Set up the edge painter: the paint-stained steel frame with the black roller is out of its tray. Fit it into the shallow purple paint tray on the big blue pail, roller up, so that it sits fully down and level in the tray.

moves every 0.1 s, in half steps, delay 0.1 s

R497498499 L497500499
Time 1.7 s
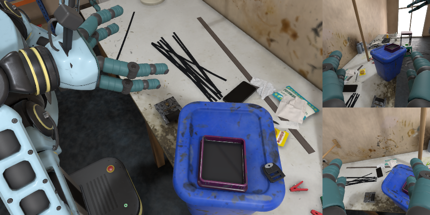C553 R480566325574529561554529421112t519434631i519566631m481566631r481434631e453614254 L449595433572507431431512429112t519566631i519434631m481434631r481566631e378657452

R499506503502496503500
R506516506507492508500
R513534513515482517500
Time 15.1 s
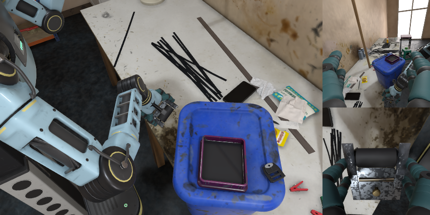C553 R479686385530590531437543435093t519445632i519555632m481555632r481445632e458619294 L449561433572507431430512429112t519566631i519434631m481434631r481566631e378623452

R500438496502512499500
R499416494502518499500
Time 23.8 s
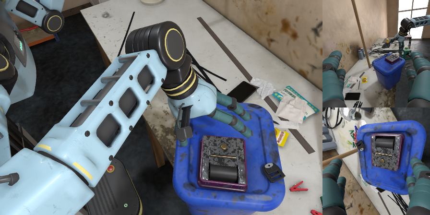C553 R514609312543590493411544513112t519434632i519566631m481565631r481434631e449559251 L449561433572507431430512429112t519566631i519434631m481434631r481566631e378623452

hold
hold
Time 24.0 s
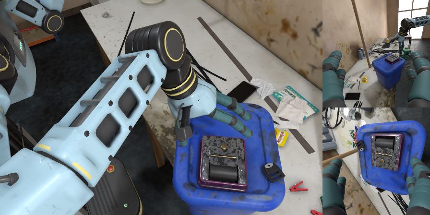C553 R514609312543590493411544513112t519434632i519566631m481565631r481434631e449559251 L449561433572507431430512429112t519566631i519434631m481434631r481566631e378623452

hold
hold
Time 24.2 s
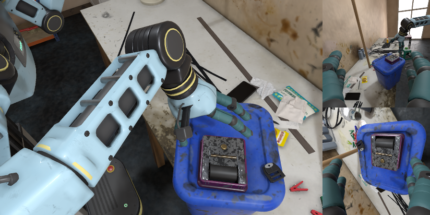C553 R514609312543590493411544513112t519434632i519566631m481565631r481434631e449559251 L449561433572507431430512429112t519566631i519434631m481434631r481566631e378623452

done
